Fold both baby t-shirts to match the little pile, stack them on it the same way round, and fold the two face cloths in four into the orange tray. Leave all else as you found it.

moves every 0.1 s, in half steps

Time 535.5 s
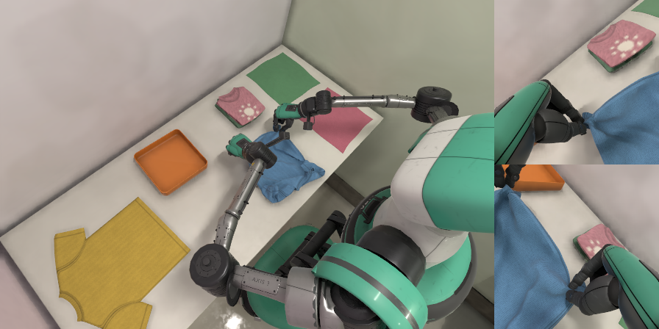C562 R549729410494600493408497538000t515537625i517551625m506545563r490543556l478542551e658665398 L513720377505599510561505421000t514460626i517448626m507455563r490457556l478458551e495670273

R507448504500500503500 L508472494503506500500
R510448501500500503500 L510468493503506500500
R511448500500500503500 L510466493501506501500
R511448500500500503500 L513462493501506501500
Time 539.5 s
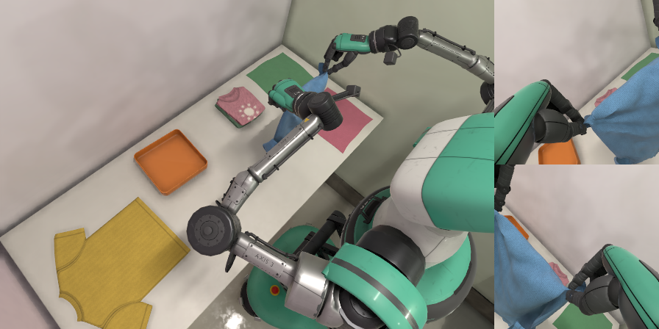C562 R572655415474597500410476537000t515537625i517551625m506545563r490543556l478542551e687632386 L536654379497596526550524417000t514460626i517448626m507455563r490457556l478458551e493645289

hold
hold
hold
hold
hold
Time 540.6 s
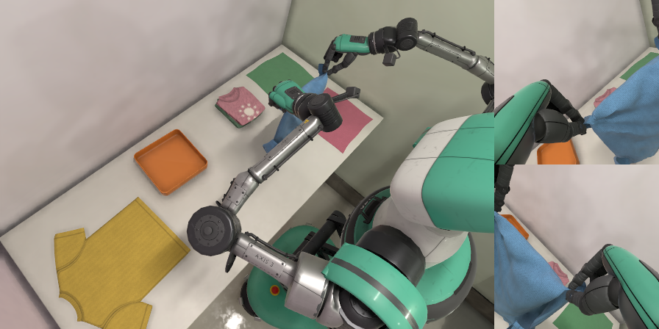C562 R572657416474597500410476537000t515537625i517551625m506545563r490543556l478542551e687632385 L536656379497596526549524416000t514460626i517448626m507455563r490457556l478458551e494646289

R502524507 L504530504
R497532509 L499536507e500510494
R492536511 L492538509
R485538516 L485536513
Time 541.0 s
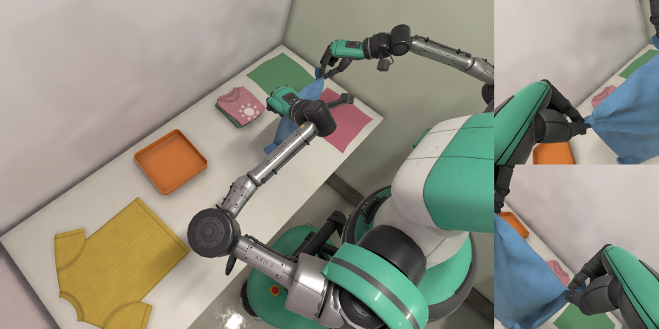C562 R571664418474596500410476536000t515537625i517551625m506545563r490543556l478542551e687631385 L536664381497597526549524416000t514460626i517448626m507455563r490457556l478458551e493648288

R481538517 L481538517
R482536519 L481534520501500501500
R482534519 L482534519
R482532522 L481532520
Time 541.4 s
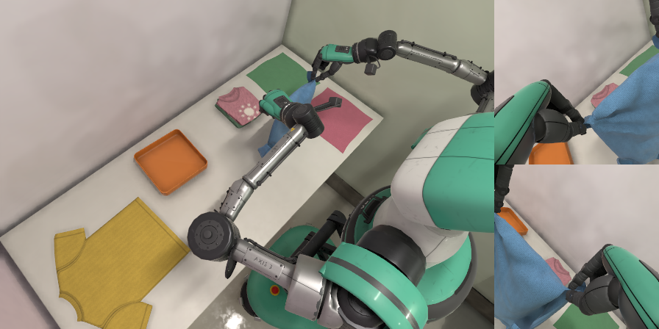C562 R567671421474596499410476536000t515537625i517551625m506545563r490543556l478542551e684635389 L532671385497596526549524416000t514460626i517448626m507455563r490457556l478458551e494652286

R481530520500500503500 L479530522
R479530522 L479530522501500501500
R478530523501502501500 L479530522
R478530523 L478530523
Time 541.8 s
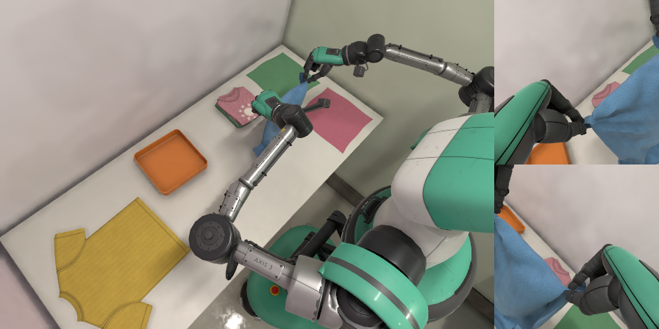C562 R563677426473596500411475537000t515537625i517551625m506545563r490543556l478542551e679640392 L527677390496596527549525416000t514460626i517448626m507455563r490457556l478458551e494655286

R478528523 L478528523
R478528523501500501500 L479528522503500500500
R478528523 L476528522e500506500
R478528523503500503500e480518512 L476530522
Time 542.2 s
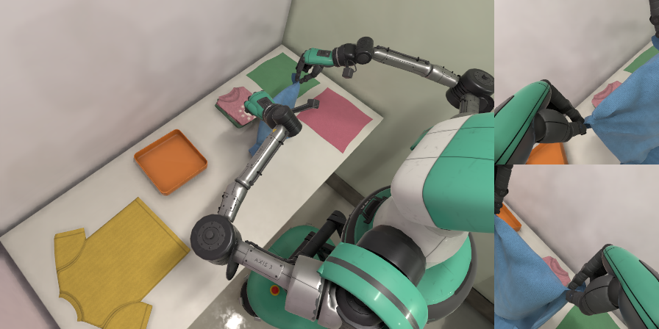C562 R558683431472596500411474537000t515537625i517551625m506545563r490543556l478542551e674646395 L522683394496596527549526417000t514460626i517448626m507455563r490457556l478458551e495657286

R478528523 L478528523503500503500
R478526523 L481526523
R478528523500500503500 L478528523
R479526524 L476528522503500500500
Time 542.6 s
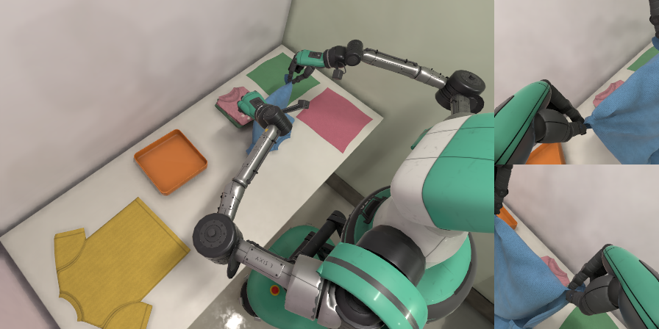C562 R553689435470595500411472536000t515537625i517551625m506545563r490543556l478542551e669650398 L518689399495596528548527417000t514460626i517448626m507455563r490457556l478458551e496659287

R479526524 L478526523
R479526522501500501500 L479524522504500501500
R481522520503500503500 L482520519
R485518516 L483518514
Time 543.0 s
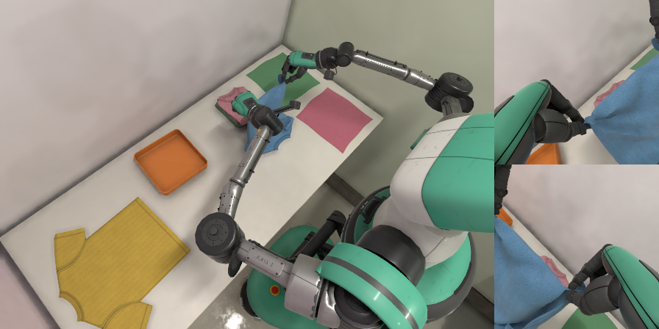C562 R548694440469595501411471536000t515537625i517551625m506545563r490543556l478542551e664654399 L513694403495595530548529417000t514460626i517448626m507455563r490457556l478458551e497661288

R489512512 L489512512
L494506506
R499500501
hold
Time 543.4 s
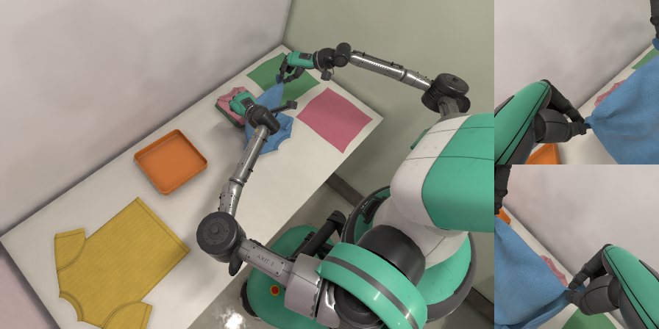C562 R547695441469595501412470536000t515537625i517551625m506545563r490543556l478542551e662655400 L512696404495595530548529417000t514460626i517448626m507455563r490457556l478458551e497661289

hold
hold
hold
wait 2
R497504503 L496504504
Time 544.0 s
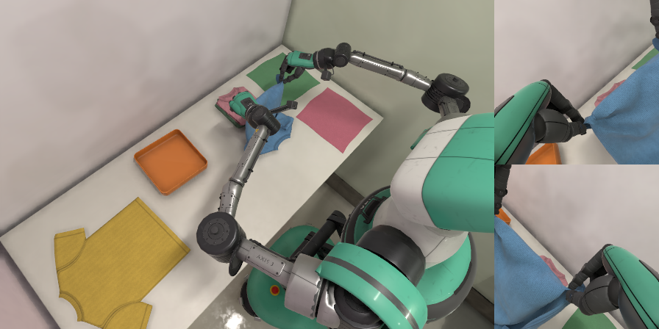C562 R547695441469595502412470536000t515537625i517551625m506545563r490543556l478542551e662655400 L512696404495595530548529417000t514460626i517448626m507455563r490457556l478458551e497661289

R493508507 L492508509501500501500
R489514512 L489512512
R488516516501500501500 L486516514
R485518519 L483520517501500501500
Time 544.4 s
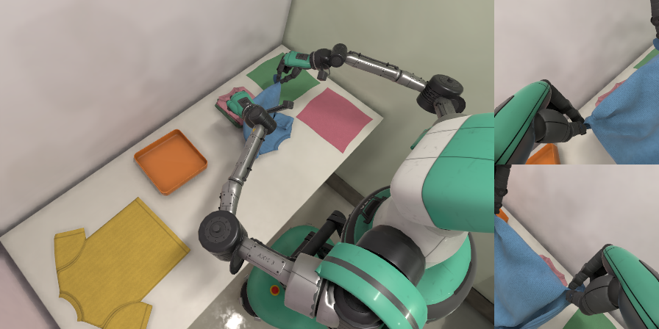C562 R545698443468595502412470536000t515537625i517551625m506545563r490543556l478542551e659657400 L509698407494595530548530417000t514460626i517448626m507455563r490457556l478458551e498662290

R483520520 L481522520e507500510
R482522522501502501500 L482522522503498500500
R482522522 L482520522504498501500
R482522522501500504500 L481522520
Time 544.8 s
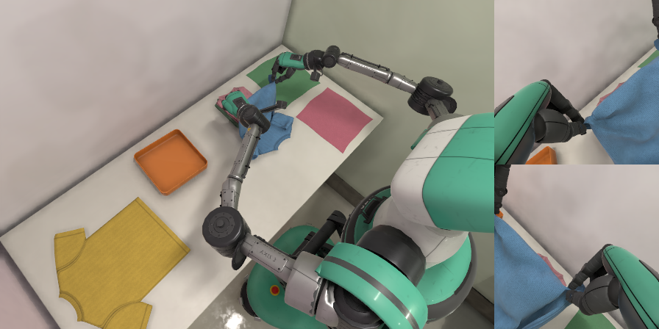C562 R541703448468595502412469536000t515537625i517551625m506545563r490543556l478542551e654660401 L505703411493594532548531418000t514460626i517448626m507455563r490457556l478458551e500663292

R482520522 L481520520
R485520519 L482518519501500501500
R485518516 L483516517
R489514514 L488514513
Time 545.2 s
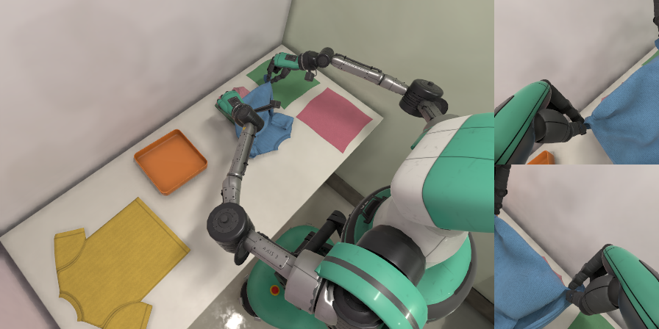C562 R537707451466594502412468536000t515537625i517551625m506545563r490543556l478542551e649663401 L502707415492594532548532418000t514460626i517448626m507455563r490457556l478458551e503664295

R492510511501502501500 L490510510503500500500
L494506506
hold
R500500500
hold
